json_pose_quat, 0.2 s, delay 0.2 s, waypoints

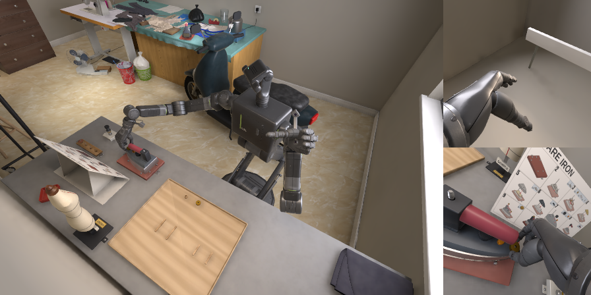R 577 -519 103, -2 1 -100, 99 11 -2, 11, tips 14 28 125, 16 63 125, 6 45 70, -10 41 62, -21 40 56. L 412 309 663, 84 -32 44, 0 -81 -59, 96, tips 15 12 123, 21 -106 124, 4 -106 125, -13 -107 122, -28 -104 102. Base. Camera 871 462 1088, -51 -44 -74, -67 74 3
{"right": {"position": [0.577, -0.519, 0.103], "rotation": [0.010, -0.668, -0.744, 0.003], "gripper": 0.011, "thumb": [0.014, 0.028, 0.125], "index": [0.016, 0.063, 0.125], "middle": [0.006, 0.045, 0.070], "ring": [-0.010, 0.041, 0.062], "little": [-0.021, 0.040, 0.056]}, "left": {"position": [0.412, 0.309, 0.663], "rotation": [0.146, -0.454, 0.271, -0.836], "gripper": 0.096, "thumb": [0.015, 0.012, 0.123], "index": [0.021, -0.106, 0.124], "middle": [0.004, -0.106, 0.125], "ring": [-0.013, -0.107, 0.122], "little": [-0.028, -0.104, 0.102]}, "base": [0.000, 0.000, 0.000]}

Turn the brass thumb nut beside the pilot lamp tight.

{"right": {"position": [0.577, -0.519, 0.104], "gripper": 0.014, "thumb": [0.003, 0.028, 0.124], "index": [0.027, 0.065, 0.125], "middle": [0.006, 0.045, 0.069]}, "base": [0.000, 0.001, 0.000]}
